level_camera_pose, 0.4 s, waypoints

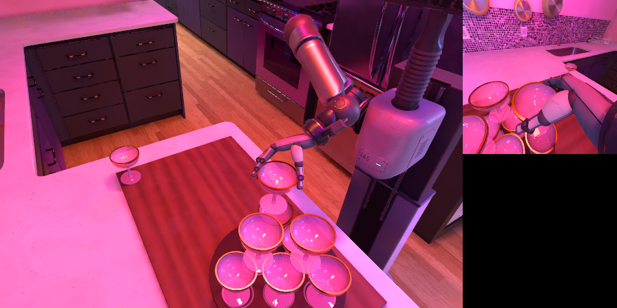R 99 468 486, -26 71 -66, -93 0 36, 81, tips 14 -10 103, 18 90 104, 2 80 106, -10 76 102. Base. Camera 1623, 0 63 77, 100 0 0
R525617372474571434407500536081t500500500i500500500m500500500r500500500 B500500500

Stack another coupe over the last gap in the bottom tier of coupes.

R528617368475571434406500535066t499532503i498478504m503484498
